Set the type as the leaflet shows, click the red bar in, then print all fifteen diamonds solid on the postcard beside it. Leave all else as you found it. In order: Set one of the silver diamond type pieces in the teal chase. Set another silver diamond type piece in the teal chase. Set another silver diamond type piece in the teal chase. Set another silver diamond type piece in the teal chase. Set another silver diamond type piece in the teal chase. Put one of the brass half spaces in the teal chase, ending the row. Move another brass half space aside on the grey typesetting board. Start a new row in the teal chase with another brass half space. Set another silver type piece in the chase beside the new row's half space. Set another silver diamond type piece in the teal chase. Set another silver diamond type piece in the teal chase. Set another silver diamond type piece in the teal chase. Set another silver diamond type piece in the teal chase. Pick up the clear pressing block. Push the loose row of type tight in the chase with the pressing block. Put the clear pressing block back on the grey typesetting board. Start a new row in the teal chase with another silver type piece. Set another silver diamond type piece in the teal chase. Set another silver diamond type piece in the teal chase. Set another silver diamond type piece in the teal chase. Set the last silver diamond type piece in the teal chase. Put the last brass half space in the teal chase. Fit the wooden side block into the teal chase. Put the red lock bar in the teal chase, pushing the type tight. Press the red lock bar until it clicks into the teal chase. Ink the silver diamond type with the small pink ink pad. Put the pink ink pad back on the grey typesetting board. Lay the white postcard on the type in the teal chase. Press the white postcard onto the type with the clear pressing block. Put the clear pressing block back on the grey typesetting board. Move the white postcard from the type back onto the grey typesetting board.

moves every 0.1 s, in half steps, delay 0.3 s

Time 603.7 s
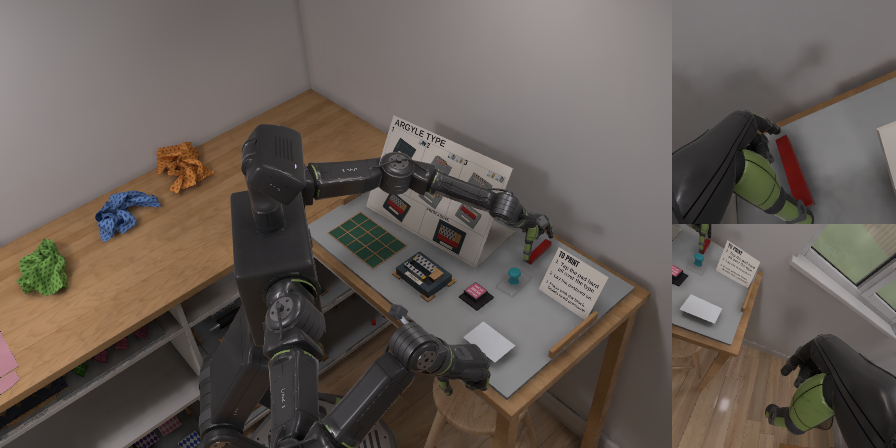C543 R527780437500600500592500540026t515518624i515575626m507543574r490540566l479539559e451769391 L602848589515598486429500430072t515512623i515394624m507456574r490460566l479462559e505781600

hold
Lt500490502i500510502
hold
Lt500492501i500509501
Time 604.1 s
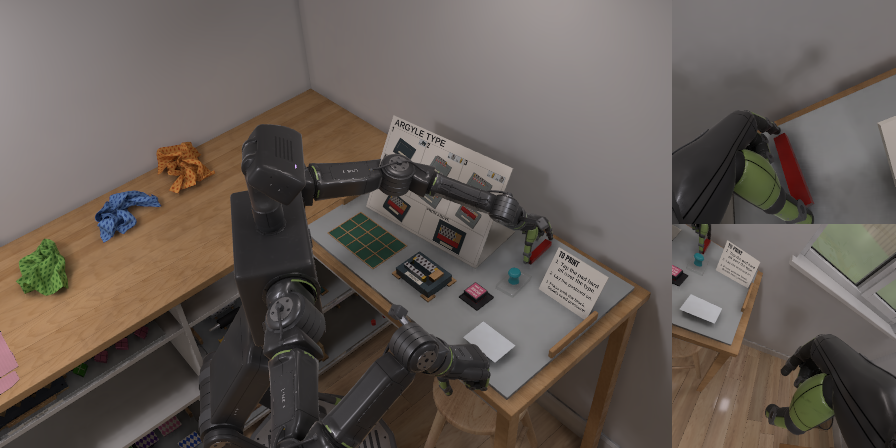C543 R527780437500600500592500540026t515518624i515575626m507543574r490540566l479539559e451769391 L602849589515598486429500430072t515512623i515394624m507456574r490460566l479462559e505782600

Lt500492502i500509502
Lt500480503i500520503m500500497r500500498l501499498
Lt501468503i501531503r500500497
Lt501465502i501533502m500500497l501499497
Lm500500497r500500497
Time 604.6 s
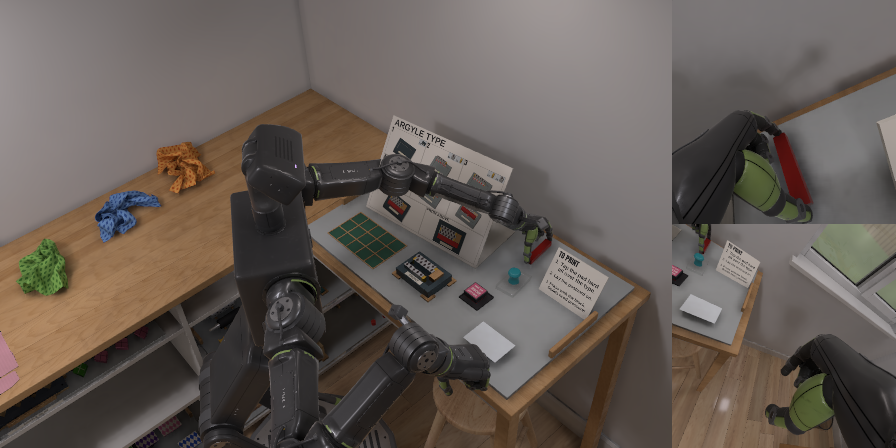C543 R527780437500600500592500540026t515518624i515575626m507543574r490540566l479539559e451769391 L602849589515598486429500430065t515508624i515400625m507456574r490460566l479461559e505782600

Li502533501m500500497r500500497l500500498
Lm500500497l500500498
Lm500500497r500500497l500500498
L498496500
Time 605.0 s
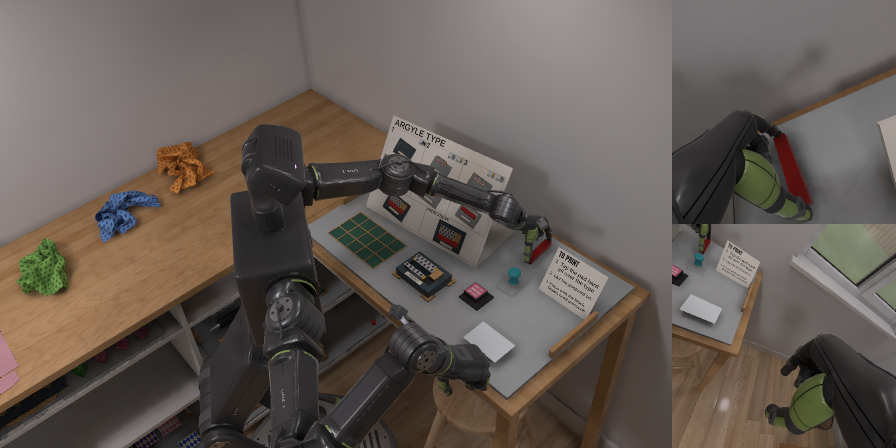C543 R527780437500600500592500540026t515518624i515575626m507543574r490540566l479539559e451769391 L602849589515598486429500430064t515507624i514400625m507456570r490460562l479460556e505782600

L498476498m500500497r500499497l500499498
L497452494500500500500
L492428481505502503500m500500497r500499498l500499498
L483414464511504506500e508444497
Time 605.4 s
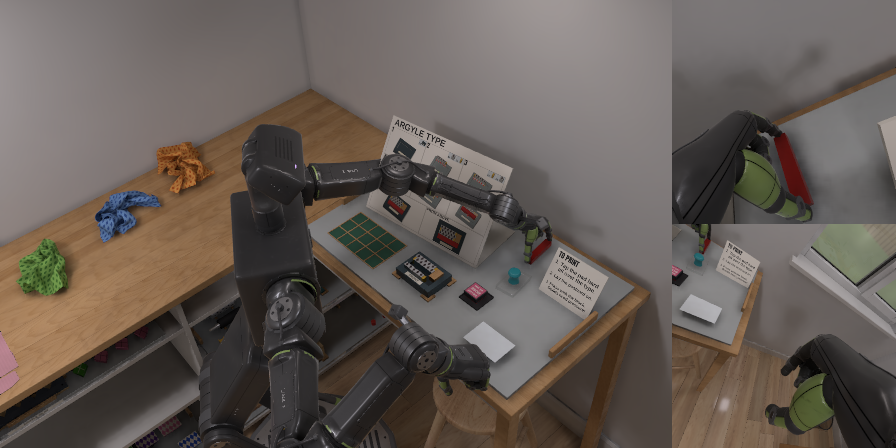C543 R527780437500600500592500540026t515518624i515575626m507543574r490540566l479539559e451769391 L602848589514598486429500430064t515507624i515401625m507456566r490460559l479460554e505781600

L455412455520516511500
L425420457529528515500m500499499r500499499l500499499
L405440469535538514500
L396460478535546512500
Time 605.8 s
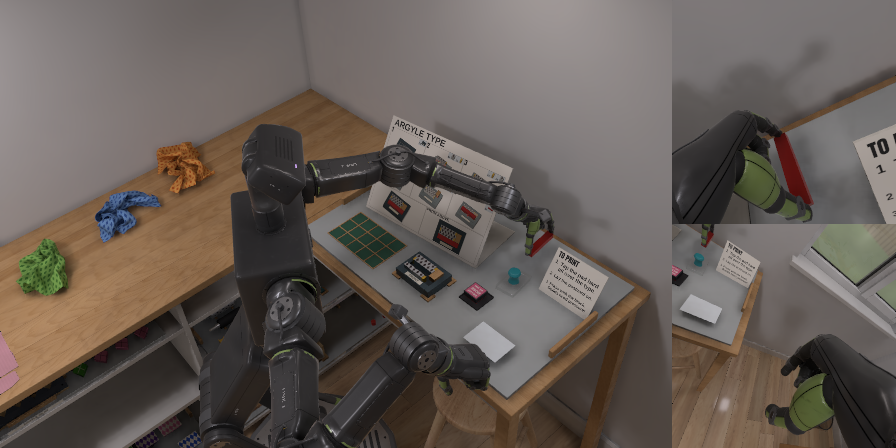C543 R527780437500600500592500540026t515518624i515575626m507543574r490540566l479539559e451769391 L600833583512599491427502432064t515507624i515401625m507456563r490459557l478459551e506770603

L396474484532554510500e468458559
L396482488528558507500e462458560
L397490490519560503500e453470567
L399496492508562501500e443484576
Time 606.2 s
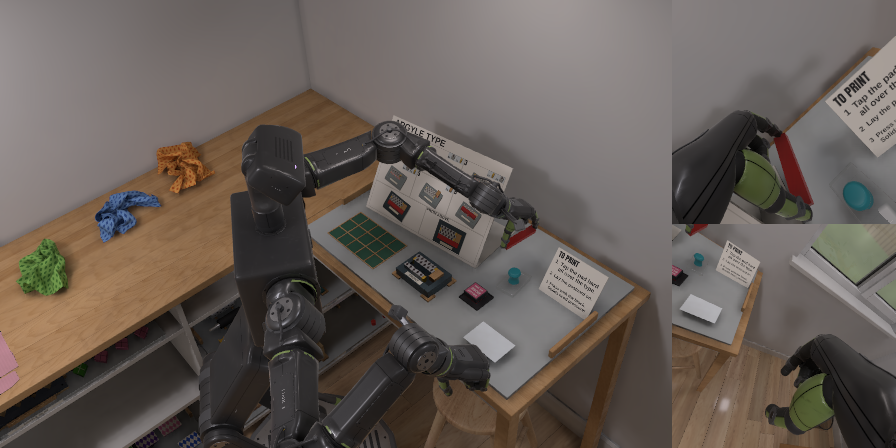C543 R527780436500600500592500540026t515518624i515575626m507543574r490540566l479539559e451769391 L583822577504599511412509453064t515507624i515401625m507455562r490458556l478458551e502761612

L402500496498562502500
L402504498491562506500
L406506499484560511500
L408510498480560514500e415504566
